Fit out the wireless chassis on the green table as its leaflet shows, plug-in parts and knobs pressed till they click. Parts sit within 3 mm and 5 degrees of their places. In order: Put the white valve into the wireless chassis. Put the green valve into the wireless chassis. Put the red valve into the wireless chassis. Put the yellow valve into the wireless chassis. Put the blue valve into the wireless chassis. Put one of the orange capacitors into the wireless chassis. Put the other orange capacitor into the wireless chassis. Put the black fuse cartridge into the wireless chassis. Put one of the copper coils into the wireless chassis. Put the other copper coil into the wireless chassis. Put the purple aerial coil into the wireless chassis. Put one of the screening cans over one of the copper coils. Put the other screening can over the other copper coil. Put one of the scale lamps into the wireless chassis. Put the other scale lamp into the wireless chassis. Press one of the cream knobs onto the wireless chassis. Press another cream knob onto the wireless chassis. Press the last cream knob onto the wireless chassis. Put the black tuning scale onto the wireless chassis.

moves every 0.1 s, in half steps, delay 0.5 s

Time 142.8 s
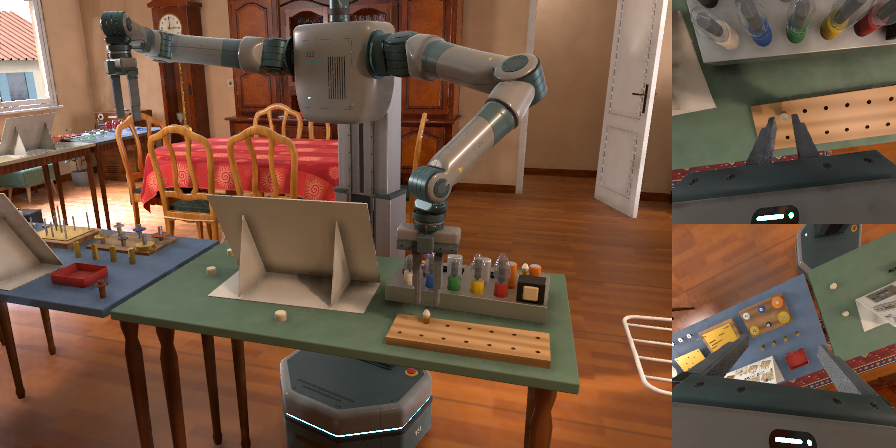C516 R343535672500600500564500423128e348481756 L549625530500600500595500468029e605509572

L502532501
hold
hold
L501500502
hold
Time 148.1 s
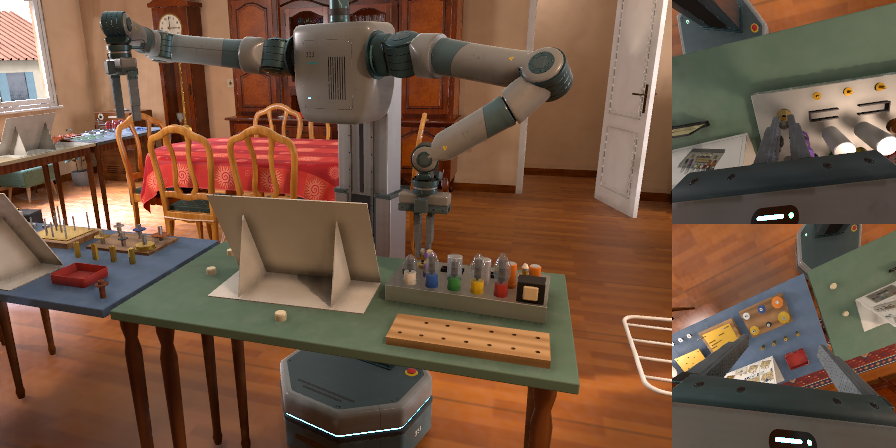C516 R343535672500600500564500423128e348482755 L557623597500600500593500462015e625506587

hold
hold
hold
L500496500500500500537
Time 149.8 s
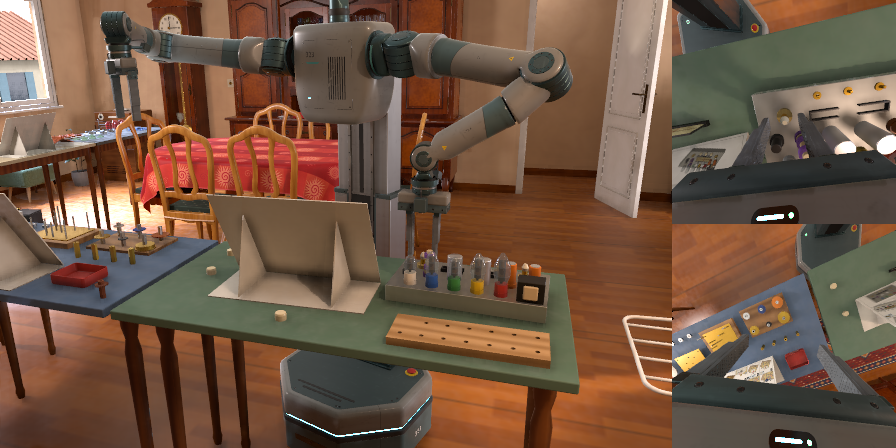C516 R343535672500600500564500423128e348482755 L556621597500600500593500463052e625506587

L367454505500480500500
L366456509500480500500
L366460511500480500500e350512436
L365460513500480500500e345506445
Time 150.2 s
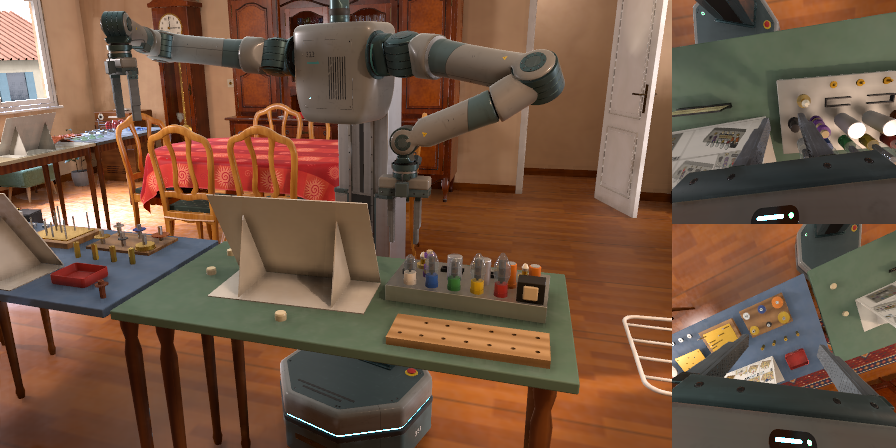C516 R343535672500600500564500423128e348482755 L541611597500600500595500470052e618507581

L365464513499480502500e346504457
L365466515499478502500e349502467
L363468519499478502500
L363470521499478502500
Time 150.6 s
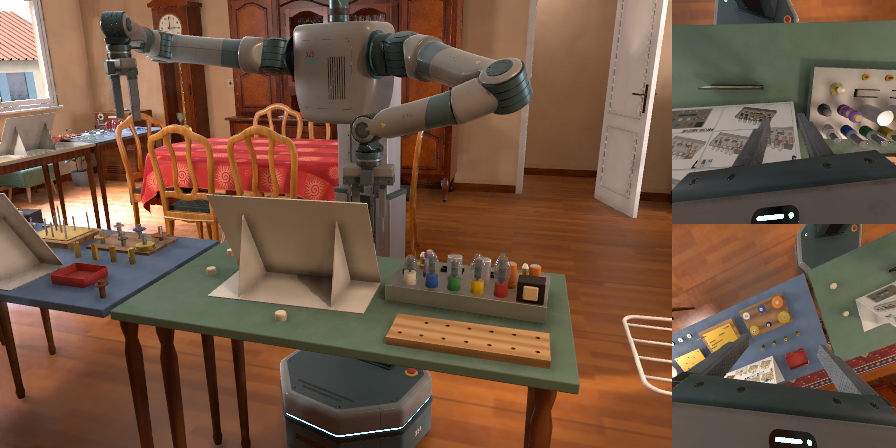C516 R343535672500600500564500423128e348481755 L518603597501600500598499481052e596511567

L362472523499480502500
L364476525502480501500
L365478528502480501500e361502512
L364482529499480502500e361500520
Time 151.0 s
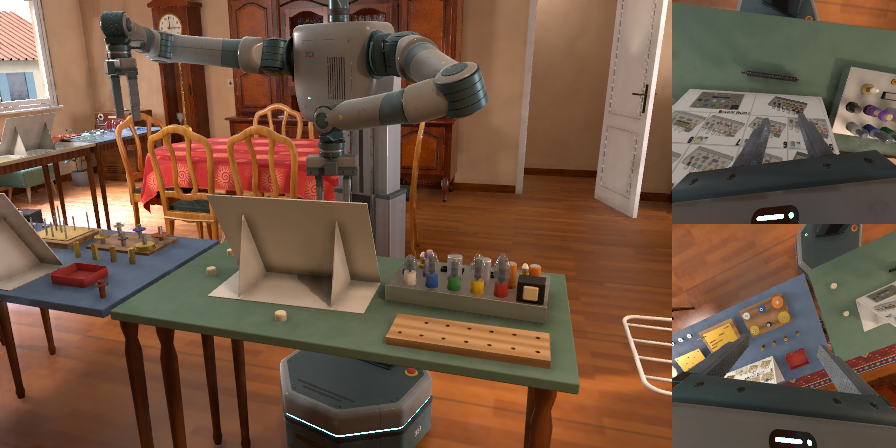C516 R343535672500600500564500423128e348482756 L494597599501600500600499494052e570512559

L366484530499480502500e365500528
L366488532499478502500e369504535
L365494534499478502500e373508542
L364500538499478502500e375508549
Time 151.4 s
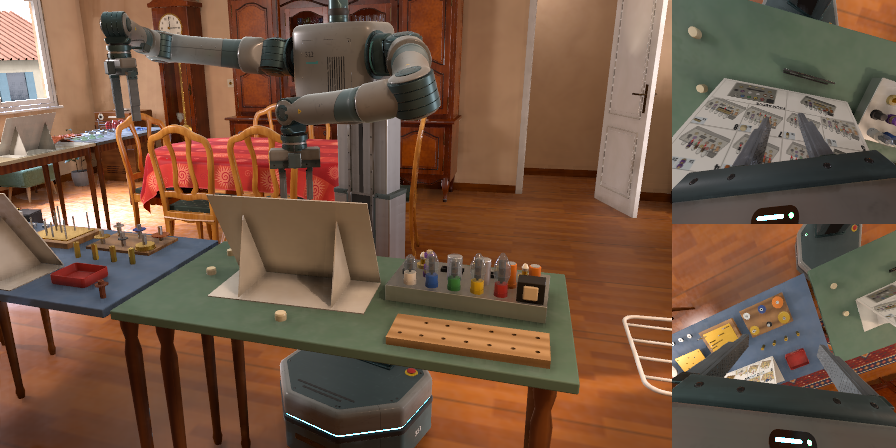C516 R343535672500600500564500423128e348481756 L471593603501600500600499506052e544513557

L367508541499480502500
L369518541499480502500
L376536541499480504500
L387556538499482504500
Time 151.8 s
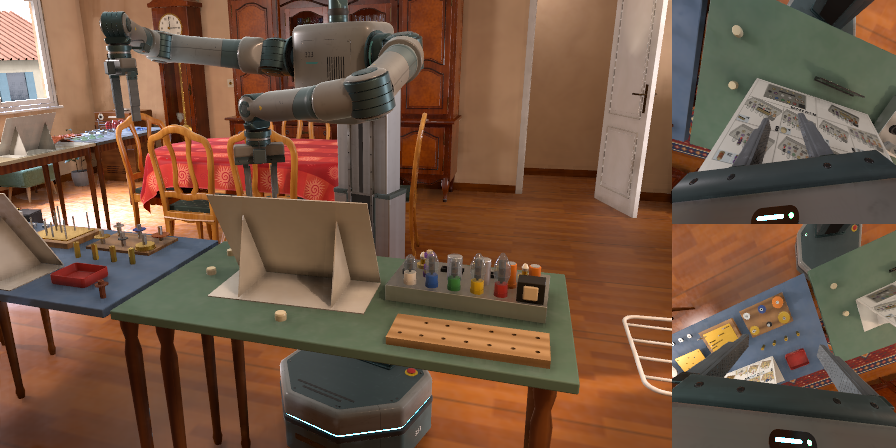C516 R342535672500600500564500423128e348482756 L447591608501600500598499519052e521513562

L414582531499486504500
L444602521499490502500e452560559
L474622511e473568549
L491632502e490572541
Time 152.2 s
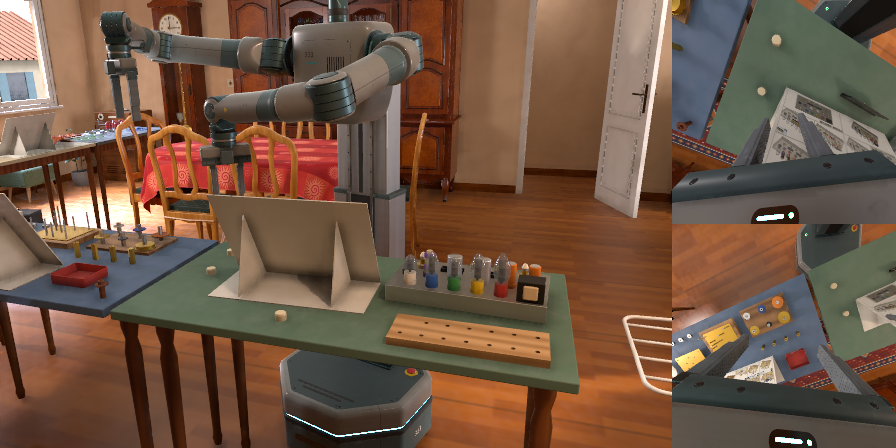C516 R342535672500600500564500423128e348481756 L424593615502600501595498531052e499515571

L500632500e499574539
L505620497e502568536
L506588500
L504556499
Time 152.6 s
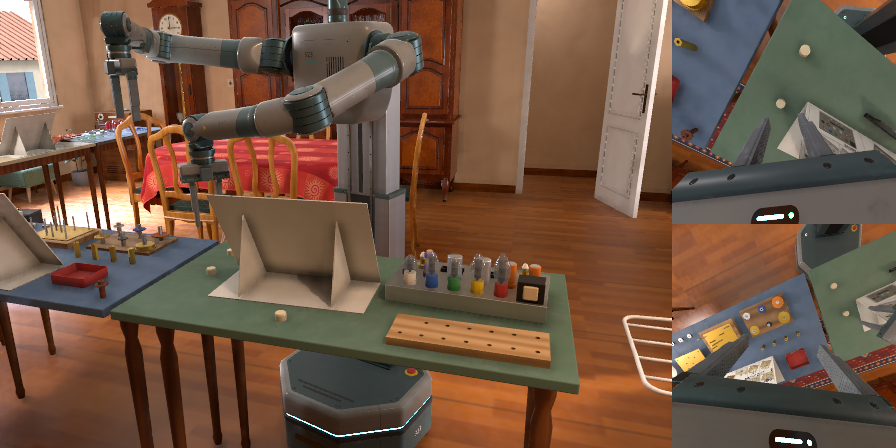C516 R342535672500600500564500423128e348481756 L409607620501600501592498539052e485523583

hold
hold
L504502501
hold
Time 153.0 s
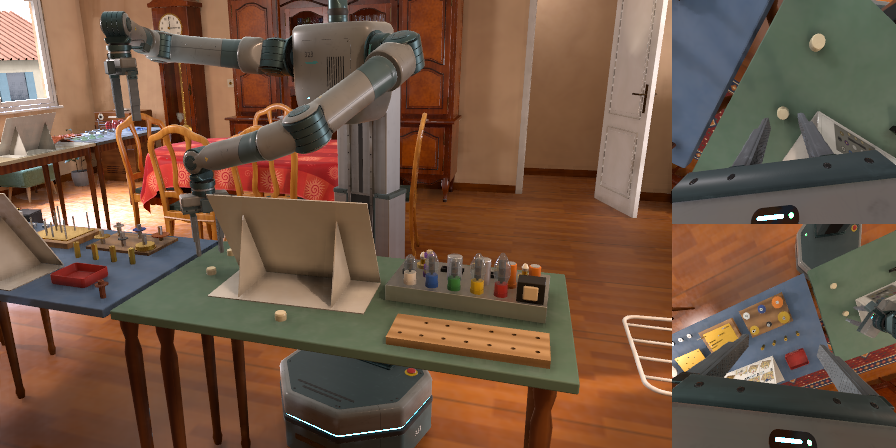C516 R343535672500600500564500423128e348481755 L408628620501600501592499539052e484535590

hold
hold
hold
hold
